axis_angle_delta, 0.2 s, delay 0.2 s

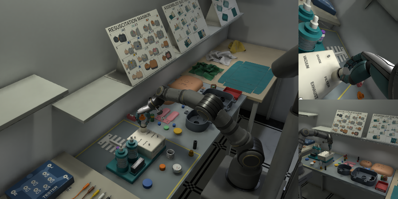R 609 5 143, 0 0 -100, 90 43 0, 21, tips 13 22 104, 20 55 105, 5 56 105. Base. Camera -68 885 1018, 49 -68 -55, -81 -58 0

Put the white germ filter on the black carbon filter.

position: 0.1 0.0 -1.0; rotation: 0.89 0.16 -0.44 0.1; gripper: 0.7; thumb: 0.1 0.0 0.0; index: 0.0 -0.1 0.0; middle: 0.0 -0.1 0.0
base: 0.0 0.0 0.0
